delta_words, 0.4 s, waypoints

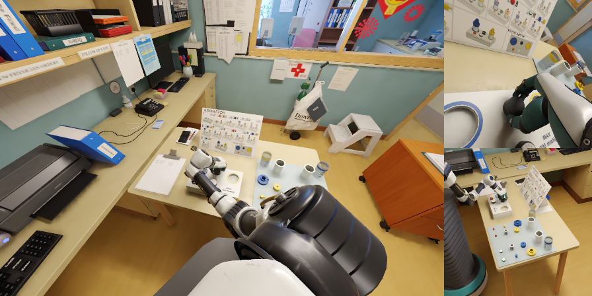R -28 708 519, -2 100 0, 78 1 62, 33, tips 16 22 124, 24 70 126, 6 70 125, -10 41 57, -22 41 51. Base. Head -43 45. Camera 1561, 0 71 70, 100 0 0

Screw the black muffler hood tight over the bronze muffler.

R left 1 tipnear 1 cw 36 tipright 1 close 15t502520496i498487497m500489496r500501499l500500500 B500500500
